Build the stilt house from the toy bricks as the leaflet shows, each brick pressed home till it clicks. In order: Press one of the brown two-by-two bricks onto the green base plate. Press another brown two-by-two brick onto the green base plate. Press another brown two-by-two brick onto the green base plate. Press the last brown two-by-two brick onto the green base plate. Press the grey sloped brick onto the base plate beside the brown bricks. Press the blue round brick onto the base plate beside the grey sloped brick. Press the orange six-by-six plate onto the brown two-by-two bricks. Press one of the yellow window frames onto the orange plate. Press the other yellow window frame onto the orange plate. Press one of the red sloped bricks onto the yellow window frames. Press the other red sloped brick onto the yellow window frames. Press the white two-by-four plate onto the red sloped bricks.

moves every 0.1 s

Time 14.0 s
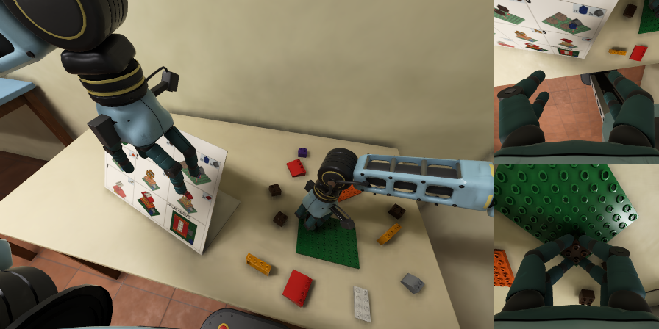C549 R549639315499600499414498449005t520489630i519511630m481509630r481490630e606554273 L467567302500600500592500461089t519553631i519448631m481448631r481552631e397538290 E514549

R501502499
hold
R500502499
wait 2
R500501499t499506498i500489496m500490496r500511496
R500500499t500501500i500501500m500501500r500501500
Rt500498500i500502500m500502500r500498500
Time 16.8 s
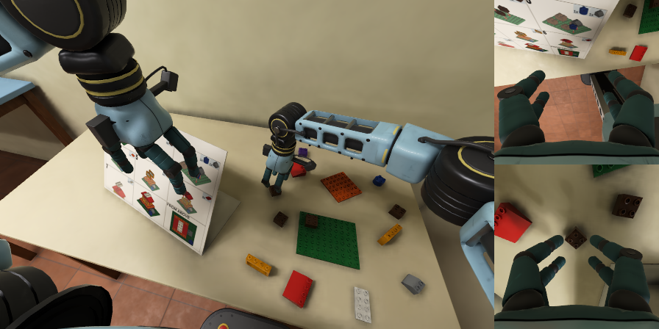C549 R526629342500600500451500413033t519476631i519525631m481525631r481475631e576556286 L467567302500600500592500461089t519553631i519448631m481448631r481552631e397538290 E514549

R501525501t500505500i500495500m500496500r500505500
R501527500t500505500i500495500m500496500r500504500
R500524499t500505500i500495500m500496500r500504500
R501518499t500505500i500495500m500496500r500504500
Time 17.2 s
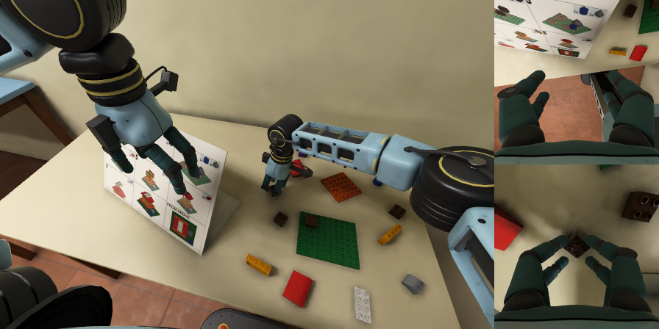C549 R526637342500600500451500413021t519482631i519519631m481521631r481480631e575561287 L467567302500600500592500461089t519553631i519448631m481448631r481552631e397538289 E514549

R501511499t500505500i500495500m500496500r500504500
Rt500505500i500495500m500496500r500504500
Rt500505500i500495500m500496500r500504500
Rt500505500i500495500m500496500r500504500
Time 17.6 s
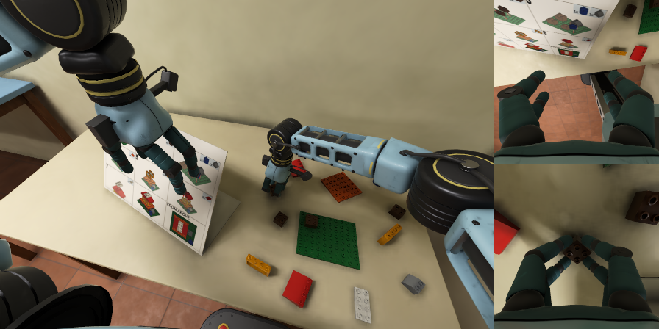C549 R526640343500600500451500413010t519488631i519514631m481517631r481484631e574562287 L467567302500600500592500461089t519553631i519448631m481448631r481552631e397538290 E514549

Rt500505500i500495500m500496500r500504500
Rt500501500i500499500m500501500r500499500
Rt500506497i500492496m500492497r500508497
Rt500511494i500483492m500484493r500516493
R501495498500501500500t500514493i500478489m500478490r500522490
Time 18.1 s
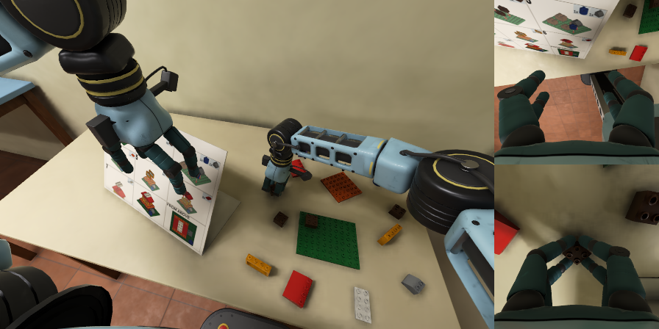C549 R526640343500600500451500413002t519492630i519510630m481514630r481487630e574562287 L467567302500600500592500461089t519553631i519448631m481448631r481552631e397538289 E514549

R503486496500502500500t500508496i500487494m500485494r500515494
R511478489500505500500i500489495
R524474479500510500500t499506498
R537475468500514500500t499507497i500488494m500485493r500516492e550475484
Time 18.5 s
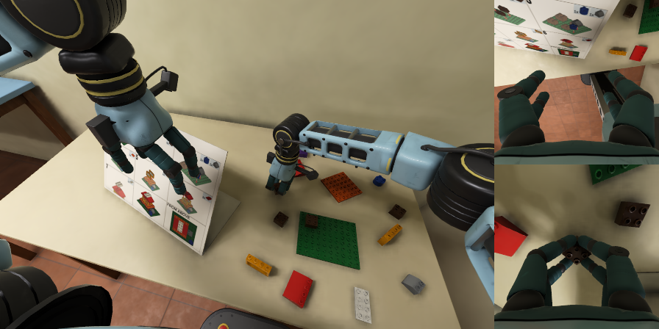C549 R530633339500600500445500416001t520492630i519509630m481514630r481487630e579559286 L467567302500600500592500461089t519553631i519448631m481448631r481552631e397538289 E514549

R548477459500517500500t499508496i500485493m500483492r500518491e557474478
R554481454499518500500t499510495i500484492m500481491r500520490
R557485451499519500500i500483491m500480490r500521489
R557490450499519500500m500479490r500521490
